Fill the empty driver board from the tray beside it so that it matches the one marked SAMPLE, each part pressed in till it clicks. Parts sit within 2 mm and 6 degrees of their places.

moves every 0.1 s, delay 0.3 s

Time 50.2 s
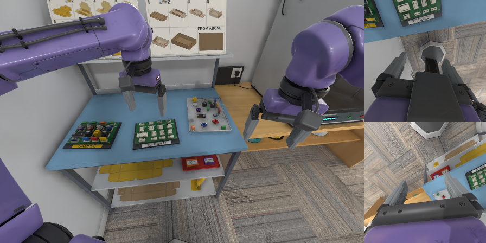C542 R555568306500600500403500525094e608525242 L473568337500600500597500476094e405526290 E514543

hold
B504500495
B514500482
R501500501 B528499464
L503502504 B540498447
L505502505 B549497436
R504502502 B553497431
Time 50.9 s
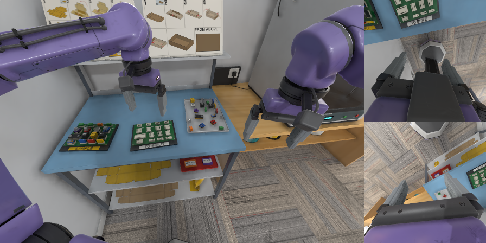C542 R555567306501600501403500525094e609525244 L473568338500600501597500476094e406527291 E514543

B553497432
B548497437
B539498448
B527499465
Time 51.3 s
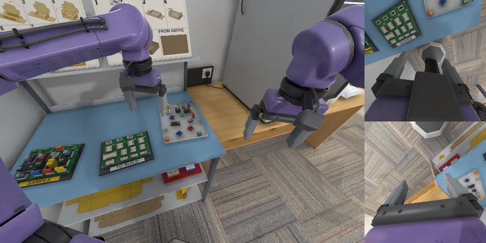C543 R555568306500600500403500525094e607525242 L473568337500600500597500476094e403526285 E514543

R498499498 L498499497 B513499485
R496498497 L496498496 B504500500
B500500512
L497499498 B501500521
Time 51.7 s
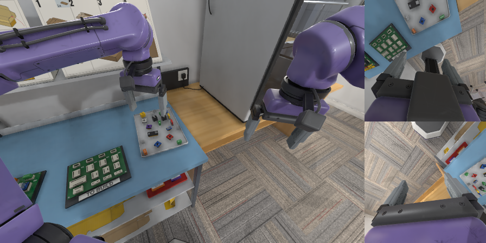C543 R555568306500600499403500525094e607525241 L473568337500600500597500476094e404526289 E514543

B502500529
R500501503 B503500537
B504500546
L498499499 B505500554
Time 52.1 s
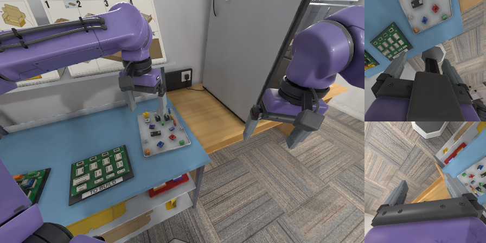C542 R555568306500600500403500525094e608525243 L473568337500600500597500476094e405526290 E514543

B505500561
B505500566
B506500572
R500500500 B507500577
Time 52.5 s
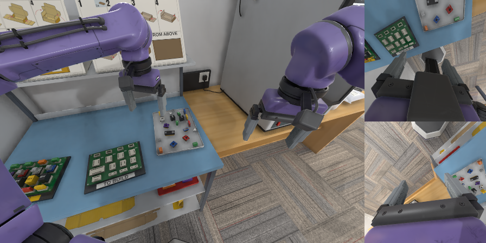C542 R554568306500600500403500525094e608524243 L472568337500600500597500476094e404526290 E514543

L499500500 B507500582
B507500585
B508500587
L499500499 B508500588
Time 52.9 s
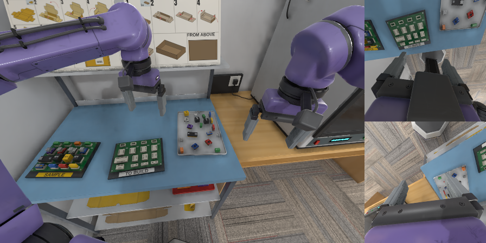C542 R554568306500600500403500525094e607524242 L472568337500600500597500476094e404526289 E514543

B508500589
R499500500 B508500589
B508500588
B507500586
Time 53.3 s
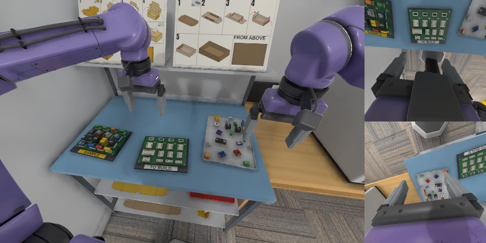C542 R554568306500600500403500525094e607524242 L472568337500600500597500476094e404526289 E514543

B507500582
B507500577
B507500572
R501500500 L501500500 B506500567
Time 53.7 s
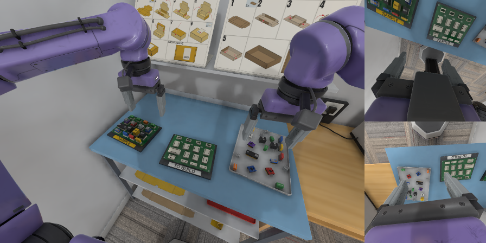C542 R554568306500600500403500525094e608524239 L472568337500600500597500476094e406527291 E514543

B505500561
R501499499 B505500553
B504500545
B504500536
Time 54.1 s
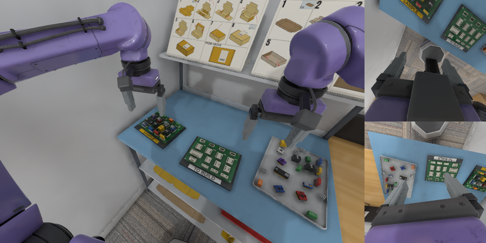C542 R554568306500600500403500525094e607524242 L472568337500600500597500476094e404526289 E514543

L502500500 B503500528
R501500499 B502500518
B501500510
hold
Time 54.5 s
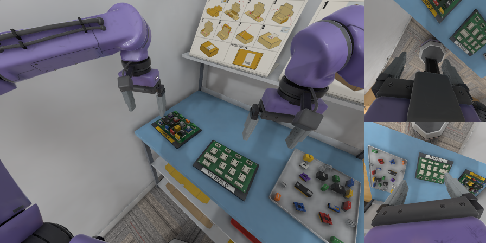C542 R554568306500600500403500525094e608524243 L472568337500600500597500476094e404526289 E514543

R501500499 L501499499
hold
hold
R500500500
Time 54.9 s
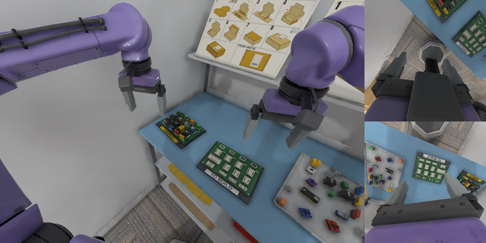C542 R554568306500600500403500525094e608524242 L472568337500600500597500476094e404526290 E514543

L500500500
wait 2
E497500
E480502
E450505
E415509
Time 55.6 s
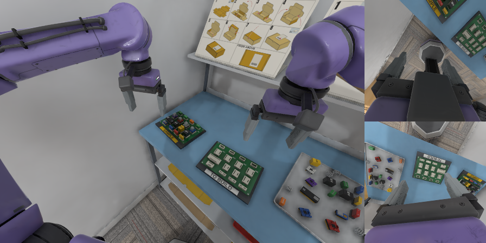C542 R555568306500600500403500525094e608525242 L473568337500600500597500476094e405526290 E514543

E385511
E368513
E367513
E384512
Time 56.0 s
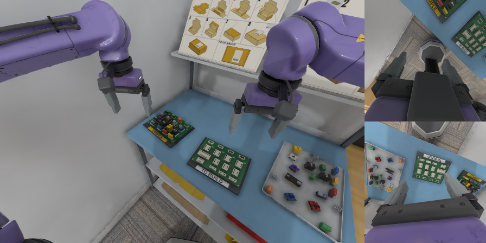C544 R537567316500600500400500504094e603524265 L451568329500600500600500496094e394526269 E502544

E415508
hold
hold
hold
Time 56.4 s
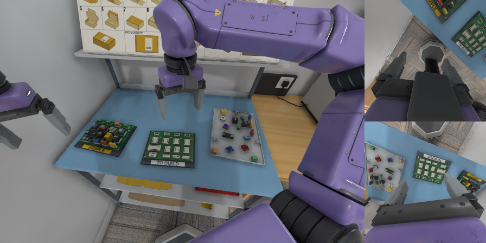C547 R489566324500600500412500453094e571523313 L407567292500600500588500547094e389525211 E472547

hold
hold
hold
hold
